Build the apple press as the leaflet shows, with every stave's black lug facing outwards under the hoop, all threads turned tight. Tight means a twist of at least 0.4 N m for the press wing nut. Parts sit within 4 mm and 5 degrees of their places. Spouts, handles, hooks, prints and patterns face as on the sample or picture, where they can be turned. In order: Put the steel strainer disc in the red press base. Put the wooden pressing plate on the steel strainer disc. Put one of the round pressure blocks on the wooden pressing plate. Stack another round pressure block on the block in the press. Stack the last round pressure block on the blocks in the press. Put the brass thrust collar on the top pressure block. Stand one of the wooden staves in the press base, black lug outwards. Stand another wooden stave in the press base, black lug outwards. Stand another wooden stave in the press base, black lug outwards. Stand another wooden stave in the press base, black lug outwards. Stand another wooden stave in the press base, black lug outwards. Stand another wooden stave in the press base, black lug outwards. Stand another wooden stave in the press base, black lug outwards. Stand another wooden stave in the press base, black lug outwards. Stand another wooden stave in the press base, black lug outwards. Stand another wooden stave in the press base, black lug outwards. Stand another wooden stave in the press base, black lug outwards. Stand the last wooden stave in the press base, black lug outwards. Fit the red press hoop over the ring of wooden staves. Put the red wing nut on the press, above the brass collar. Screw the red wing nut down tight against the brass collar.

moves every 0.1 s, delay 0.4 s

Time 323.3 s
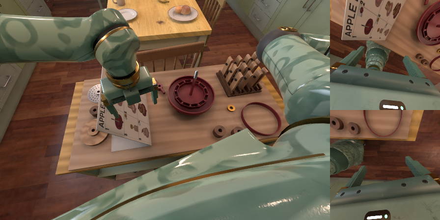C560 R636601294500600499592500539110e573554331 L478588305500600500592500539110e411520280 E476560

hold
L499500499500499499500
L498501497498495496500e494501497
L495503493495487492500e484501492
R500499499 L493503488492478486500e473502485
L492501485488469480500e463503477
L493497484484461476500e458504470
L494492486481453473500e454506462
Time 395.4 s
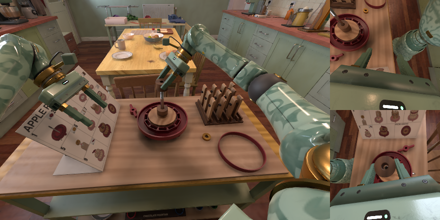C542 R495573376439577480468499595052e573551334 L450570325563577486480499402070e417546263 E466541

R501533500
R500537499
R500535499
R501529499501501500500
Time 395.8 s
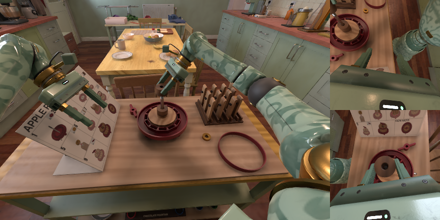C542 R495582376439577480468499595052e574556332 L450570325563577486480499402070e417546263 E466541

R501520499
R501512500
hold
hold
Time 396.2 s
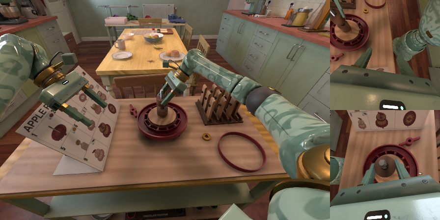C542 R495597376439577480468499595052e574563330 L450570325563577486480499402070e417546263 E466541

hold
R500502499
R500502499500500499521 L500499499
L500494498
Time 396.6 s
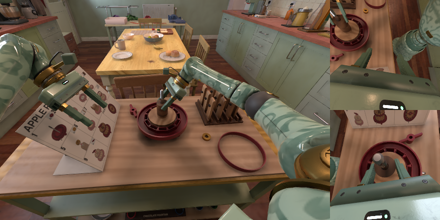C542 R495601376439577481468498595052e574564330 L450569325563577486480499402070e417546263 E466541

R501501500 L498489495
R504494501 L494486483
R509488502 L490487471
R515480504 L488497465
R520474506 L489508466
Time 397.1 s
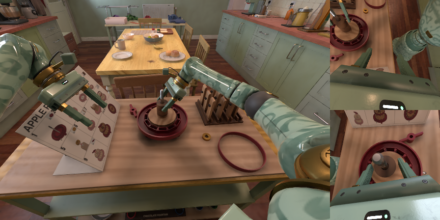C542 R495601376439577481468499595073e574564330 L450568325563577486480499402070e416545262 E466541

R518477506 L493513476
R512485504 L496512488
R506492502 L499508496
R502497500
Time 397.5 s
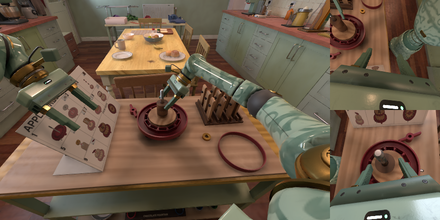C542 R500595377439577481469499595073e577560330 L446565314563577487480500402070e403551253 E466541

hold
hold
R500496499 L500496499e498492498
R500488499501500501500e498493498 L501488499e495476495
